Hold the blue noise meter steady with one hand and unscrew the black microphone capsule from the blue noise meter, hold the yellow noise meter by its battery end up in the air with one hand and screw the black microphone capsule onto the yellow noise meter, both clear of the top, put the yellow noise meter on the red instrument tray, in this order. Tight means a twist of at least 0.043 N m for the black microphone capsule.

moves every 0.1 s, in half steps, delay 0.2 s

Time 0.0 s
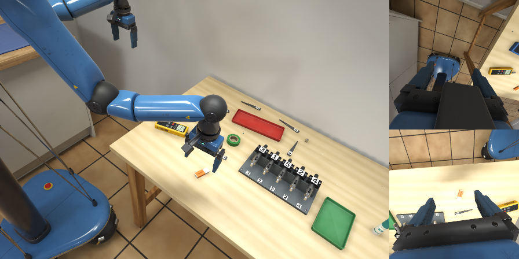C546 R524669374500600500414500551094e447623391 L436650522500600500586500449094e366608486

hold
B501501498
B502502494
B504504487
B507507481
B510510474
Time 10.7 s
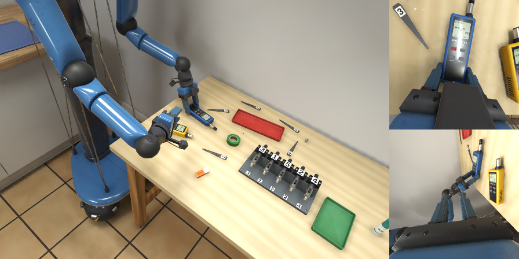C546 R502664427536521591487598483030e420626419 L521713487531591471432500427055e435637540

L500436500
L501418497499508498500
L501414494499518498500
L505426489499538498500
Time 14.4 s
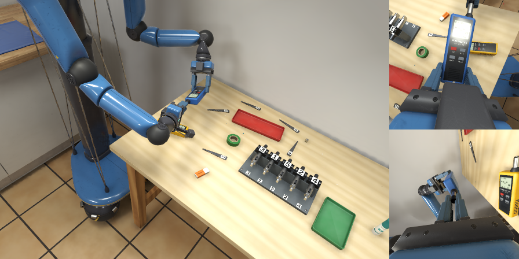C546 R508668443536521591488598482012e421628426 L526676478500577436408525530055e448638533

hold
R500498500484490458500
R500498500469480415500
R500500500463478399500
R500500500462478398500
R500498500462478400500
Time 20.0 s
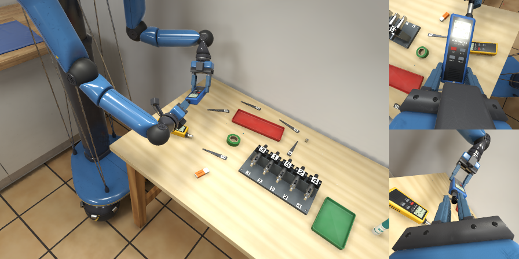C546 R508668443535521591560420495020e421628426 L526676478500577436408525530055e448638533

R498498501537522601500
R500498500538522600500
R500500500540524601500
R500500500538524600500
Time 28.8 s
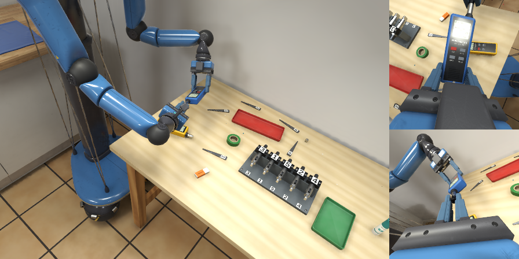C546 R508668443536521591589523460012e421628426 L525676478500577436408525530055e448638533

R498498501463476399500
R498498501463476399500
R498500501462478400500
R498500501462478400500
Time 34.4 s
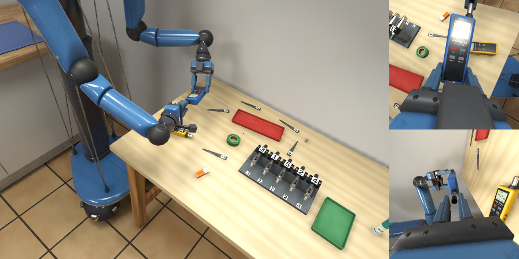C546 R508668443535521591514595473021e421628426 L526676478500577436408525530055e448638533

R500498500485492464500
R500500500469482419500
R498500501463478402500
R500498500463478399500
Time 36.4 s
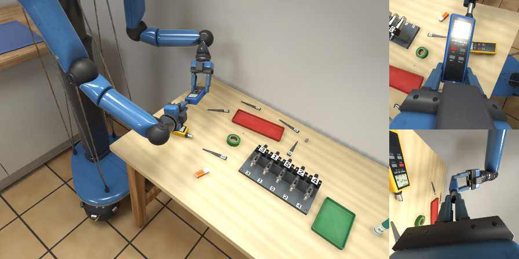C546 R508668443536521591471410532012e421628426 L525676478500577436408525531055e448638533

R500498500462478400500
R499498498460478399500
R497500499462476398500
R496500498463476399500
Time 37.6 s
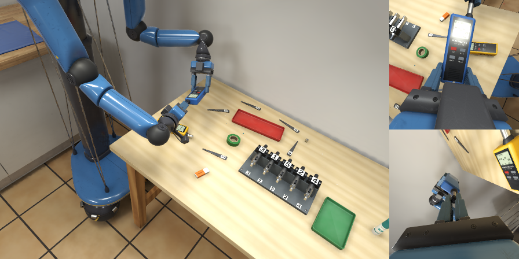C546 R508667443535521591450587499012e421628426 L525676477500577436408526530055e448638533

hold
R501498497500500500510
R500500500501500502509
R501500502
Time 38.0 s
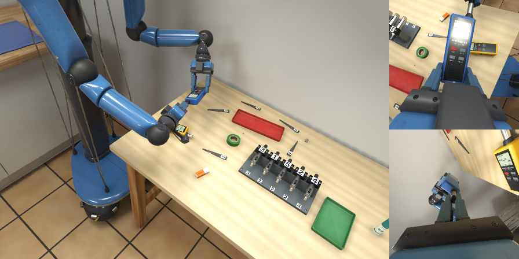C546 R508667443535521591451587499012e421628426 L525676477500577436408526530055e448638533

R499500503501502504500
R499500503505504514500
R499500503517510546500
R500498500531518581500
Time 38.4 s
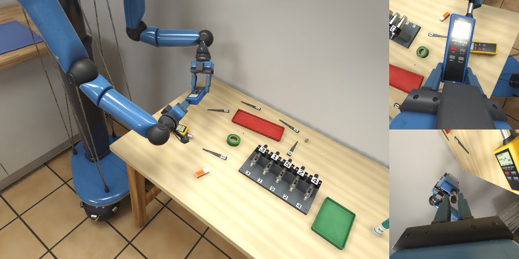C546 R508668443536521591449586500021e421628426 L526676478501577436408525530055e448638533

R500498500536522596500
R500500500538524600500
R500500500538524600500
R500500500538522600500
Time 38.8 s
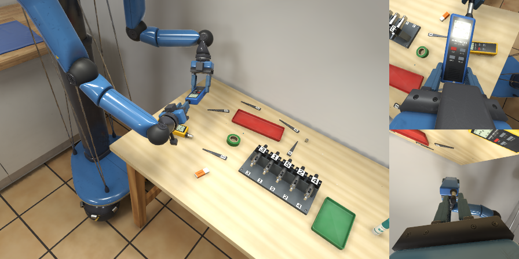C546 R508668443535521591412539525021e421628426 L526676478500577436408525530055e448638533

R500498500538522600500
R498498501538522600500
R498500501538522600500
R500500500537522601500
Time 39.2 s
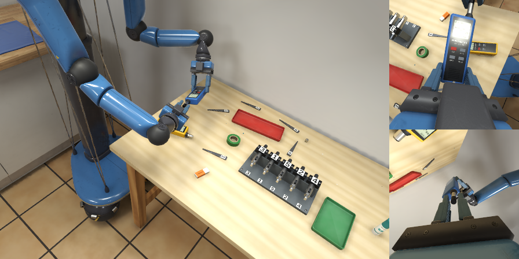C546 R508668443536521591418460541021e421628426 L526676478500577436408525530055e448638533

R500498500537522601500
R500498500537522598500
R498500501537524598500
R498500501538524600486
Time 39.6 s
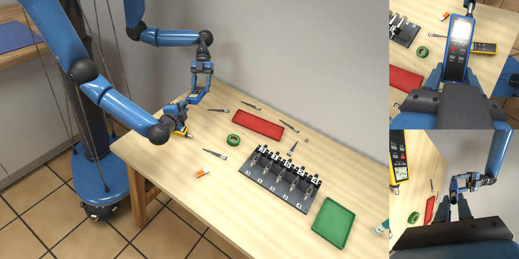C546 R508667443535521591478407530021e421628426 L526676478500577436408525530055e448638533

R498500501537522598500
R500498500534520590500
R500498500522512558500
R499500498506504515500
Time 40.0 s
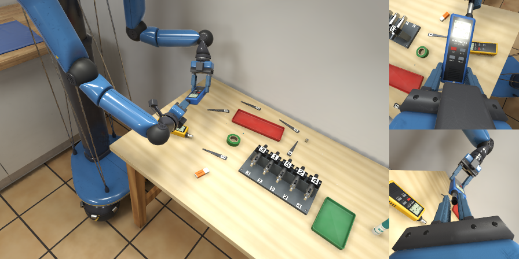C546 R508668443535521591550413500021e421628426 L525676478500577436408525530055e448638533

R499500498487492463500
R500500500469482419500
R500498500463478402500
R498498501462478400500
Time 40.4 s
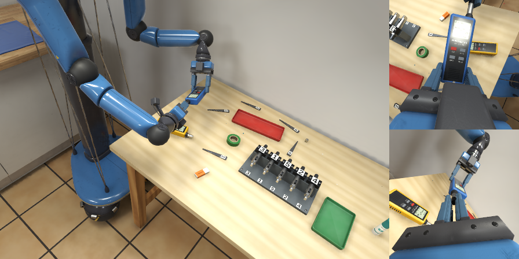C546 R508668443535520591547412502012e421628426 L526676478501577436408525530055e448638533

R500498500462478398500
R500500500462476398500
R500498500462476400500
R500498500462478400500
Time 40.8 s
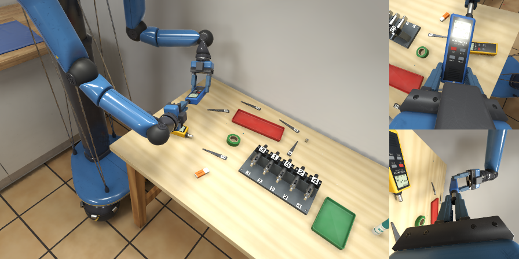C546 R508668443536521591471410532012e421628426 L526676478500577436408525530055e448638533

R497498499462478398500
R497498499462476398500
R499498498463476399500
R498498497463476399500
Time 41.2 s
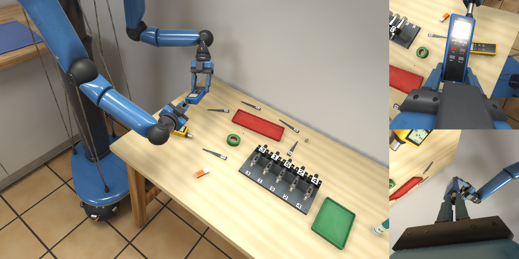C546 R508668443536521591415468541012e421628426 L525676478500576435408525530055e448638533

R498498497462478400500
R499498498462478400500
R499500498462476398500
R499500498465478405500
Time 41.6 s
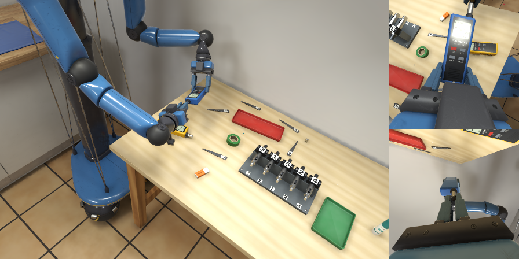C546 R508667443535521591414546523012e421628426 L526676478500577436408525530055e448638533

R497500499478488442500
R498500501491496480500
hold
R500498500
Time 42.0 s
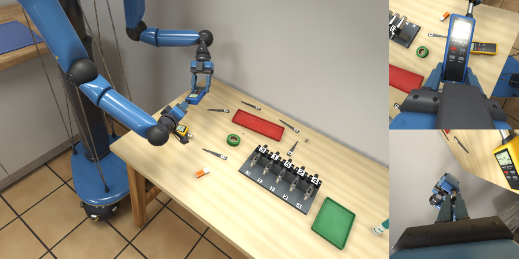C546 R508667442536521591450587499012e421628425 L526676478500577436408525530055e448638533

hold
hold
R497498492
R492494481
R482490456 L499504503502492503500
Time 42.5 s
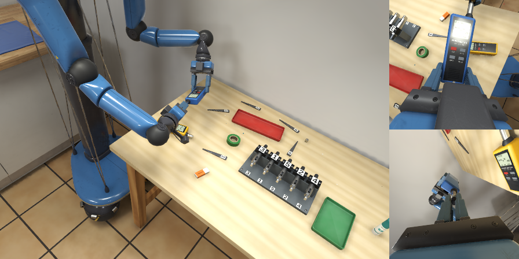C546 R508667442535521591451587499012e421628425 L526676478500577436408525530055e448638533

R476486436 L496510505507480510500
R477484438 L492522510512460518500
R482488452 L491534516517442525500
R489492473 L489538519518432527500
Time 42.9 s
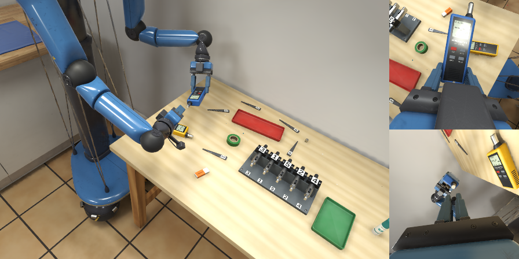C546 R504665432536521591451587499012e420627422 L525678479503579439404519520055e447638533

R496498493501500502500 L489540522516426523500
R499500503 L491542523511424517500
L490542521508424512500
L489550519504430507500
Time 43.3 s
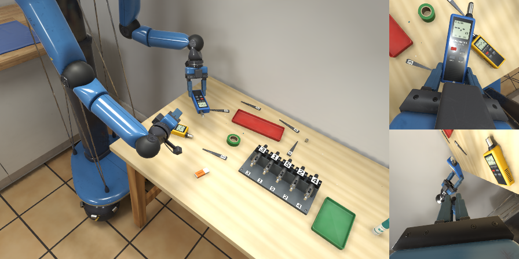C546 R502664427535521591450587500012e420626419 L523687483516588456405502469055e440637536

L491558516502442503500
L494570509501466502500
L498576504498486501500
L499562503
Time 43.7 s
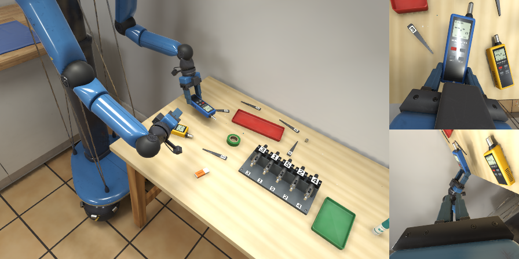C546 R502664427535521591450587500012e420626419 L521699487530591470430500429055e434636540

L498540501499500498500
L500522500
L500512500500500500525
L500504500500500500500
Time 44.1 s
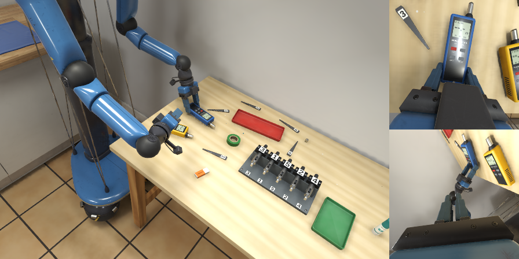C546 R502664427535521591450587500012e420626419 L521712487531591471432500427055e435637540

hold
hold
hold
hold
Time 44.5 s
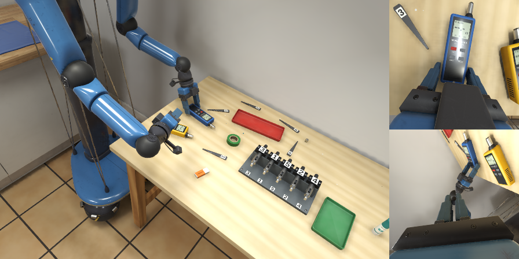C546 R502664427535521591450587500012e420626419 L521713487531590471432500427071e435637540

hold
hold
L498490501
L497478499
L496456498
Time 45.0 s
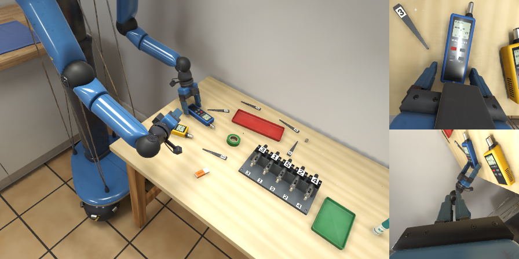C546 R502664427535521591450587500012e420626419 L521713487531591471432500427080e435637540

L493436493501498502500
L474438479505492504500
L454452464506486506500
L438470448506480506500
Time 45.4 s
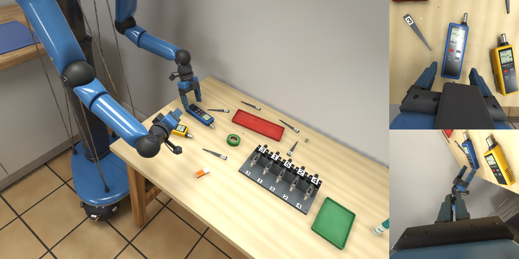C546 R502664427535521591450587500012e420626419 L520702486531591472433500426080e433636541

L427484438507476503500
L424490433503474498500
L424490431499472491500
L425492432494472487500
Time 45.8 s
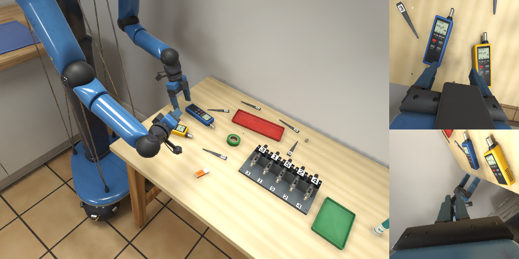C546 R502664427535521591450587500012e420626419 L506696474533593482446503416080e436636547

L432498435489474488500
L446516449490480490500
L464530464492488491500
L482530483
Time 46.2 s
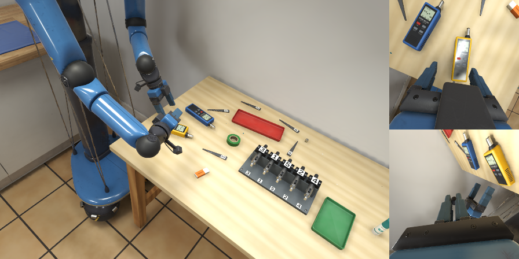C546 R502664427535521591450587500012e420626419 L490695460544588485464502407080e444637547

L494520494497498499500
L499510498
hold
hold
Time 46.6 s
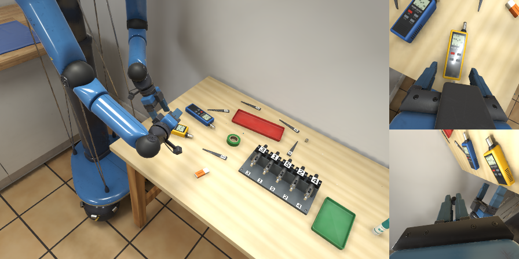C546 R502664427535521591450587500012e420626419 L487700457548586485469501405080e447637544

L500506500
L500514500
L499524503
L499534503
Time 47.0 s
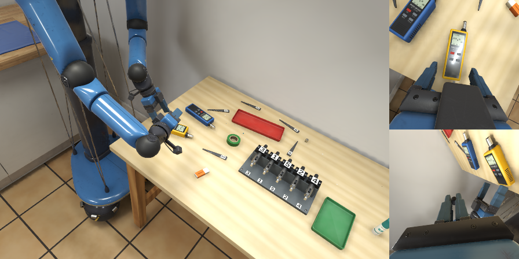C546 R502664427535521591450587500012e420626419 L487702457548586484468500405080e447637544

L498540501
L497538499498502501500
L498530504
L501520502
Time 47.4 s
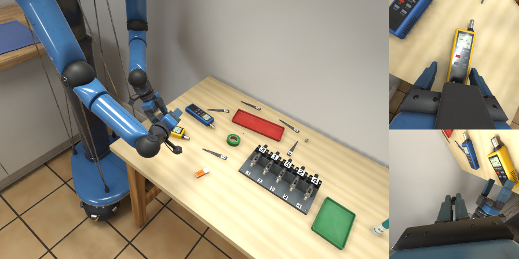C546 R502664427535521591450587500012e420626419 L486709457548586484468500405080e447637542

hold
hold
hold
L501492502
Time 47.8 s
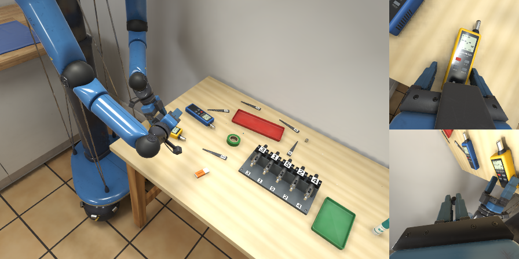C546 R502664427535521591450587500012e420626419 L486712457547587483467499405080e447637542

L501482502
L501464502
L499452503502500499500
L488462501502508499500
L477482498500516500500
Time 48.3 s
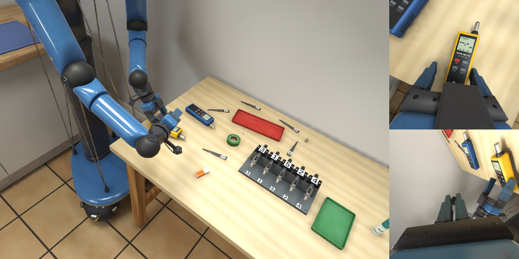C546 R502664427535521591450587500012e420626419 L486708457547587483467499405080e447637543

L473506499500518500500
L474524498500516500500
L486536500
L497538499
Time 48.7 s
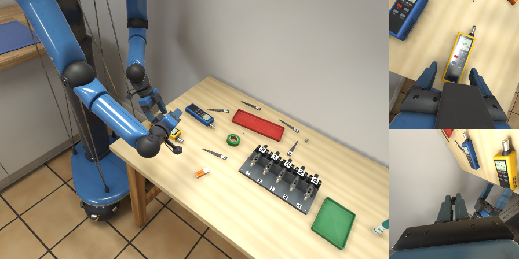C546 R502664427535521591450587500012e420626419 L482704457546587479459500409080e447637547

L501530497
L500518500
hold
hold
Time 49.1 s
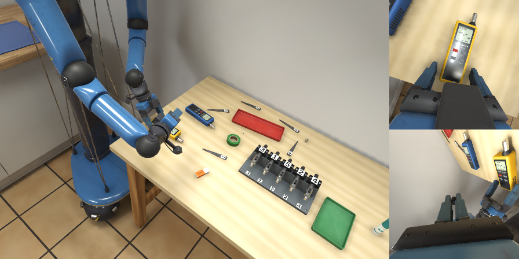C546 R502664427535521591450587500012e420626419 L481712456545587478455500410080e447637546

hold
L500500500500500500460
L500500500500500500460
L500500500500500500460
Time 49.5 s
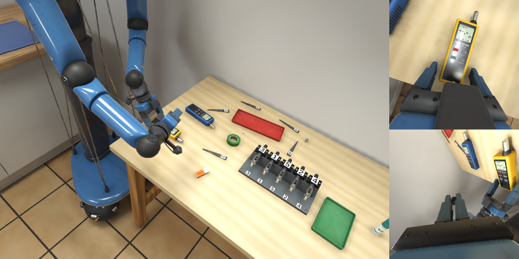C546 R502664427535521591450587500012e420626419 L481712457545587478455500411080e447637545

hold
hold
L500500500500500500460
L500500500500500500490
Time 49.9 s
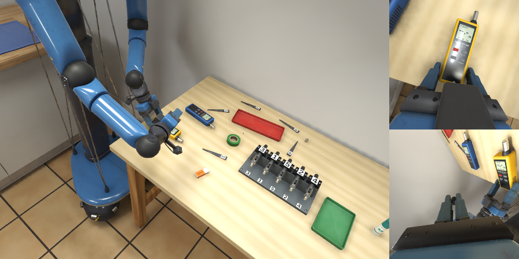C546 R502664427535521591450587500012e420626419 L481713457545587478455500410059e447637545

L500500500500500500490
L500496500500500500490
L500492500500500500490
L499478498
L500454500
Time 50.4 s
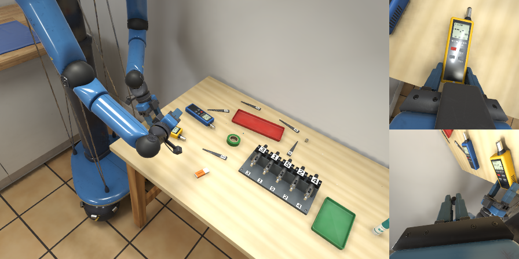C546 R502664427535521591450587500012e420626419 L481712457545587478455500411055e447637545

L501432502500502500500
L506420506504506502500
L517426510512514507500
L533444521519526514500
